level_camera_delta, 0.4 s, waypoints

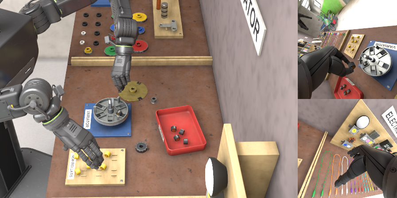R -155 893 713, 0 100 0, 92 0 -39, 81, tips 13 -10 103, 18 89 104, 3 90 105, -11 90 102, -24 88 86. L -80 1064 1151, 19 98 -7, 35 0 94, 4, tips 13 -27 104, 13 -49 106, 6 -37 53, -8 -34 48, -18 -34 43. Base. Camera 1235, 1 70 71, 100 -1 0

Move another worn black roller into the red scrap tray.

R500500500 L615526483503474512496t502488496i502512496m500499499r500500500l500499499 B500500500
